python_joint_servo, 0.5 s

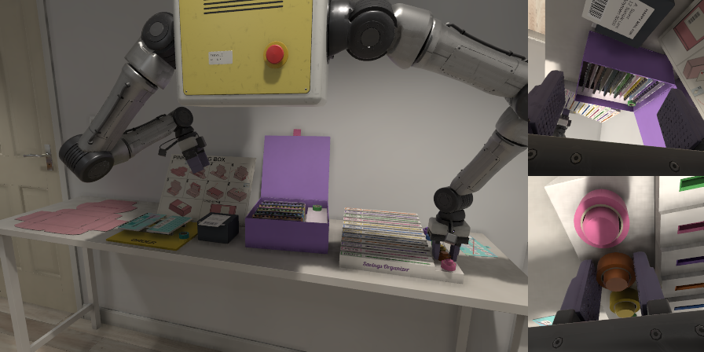R joints 30 72 -91 92 54 -31 43, 275 -496 849, 7 0 -100, 3 100 1, 35. L joints -17 38 5 135 59 -97 -48, 290 291 1073, 9 -38 -92, 97 24 0, 94. Torso joints 648. Base. Camera -679 -203 1253, 95 26 -20, 26 -96 0
right.servo_j([0.524, 1.253, -1.596, 1.609, 0.934, -0.549, 0.751])
right.gripper.move(0.035)
left.servo_j([-0.303, 0.656, 0.095, 2.360, 1.027, -1.688, -0.831])
left.gripper.move(0.094)
torso.move(0.648)
base.move(0.000, 0.000, 0.000)

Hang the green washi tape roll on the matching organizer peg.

right.servo_j([0.528, 1.271, -1.590, 1.637, 0.931, -0.562, 0.757])
right.gripper.move(0.050)
